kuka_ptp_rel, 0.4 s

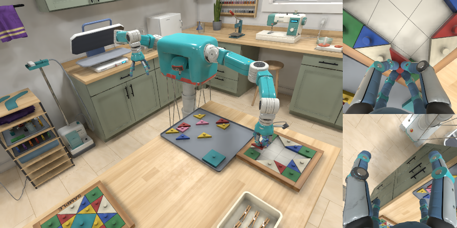R joints 106 35 -69 89 109 -98 -11, 417 -40 297, 0 0 -100, 0 100 0, 126, tips 0 -73 123, 72 0 123, 0 72 123, -72 0 123. L joints 23 84 -26 53 -90 84 51, 346 745 65, 0 0 -100, 19 98 0, 10, tips 0 12 122, 12 0 122, 0 -12 122, -12 0 122. Torso joints 515. Base. Camera 1126 976 766, -56 -61 -56, -69 72 -10

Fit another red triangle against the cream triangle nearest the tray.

L: PTP_REL {A1 -0.02, A2 -0.80, A3 -0.32, A4 -0.89, A5 -0.31, A6 -0.71, A7 -0.54}
L: GRIP(0.0)
L: SET_middle({middle_x 0.0, middle_y -1.0, middle_z -0.4})
